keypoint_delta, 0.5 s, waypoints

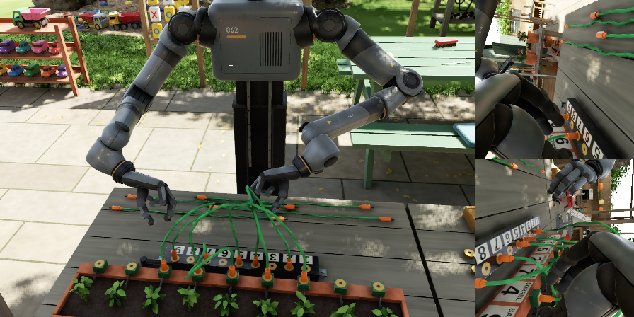R -232 705 784, 22 70 -68, 98 -14 17, 27, tips 17 25 123, 25 68 125, 6 69 125, -13 40 67. L 48 743 863, -38 72 -58, 90 15 -41, 27, tips 17 -25 123, 25 -68 125, 6 -68 125, -13 -40 67. Base. Camera 879, -2 56 83, 100 4 0

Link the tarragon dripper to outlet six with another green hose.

R489476560497501500505499502t499500500i500501500m500501500r500500500 L500500500496499502504501498t500501500i500500500m500500500r500500501
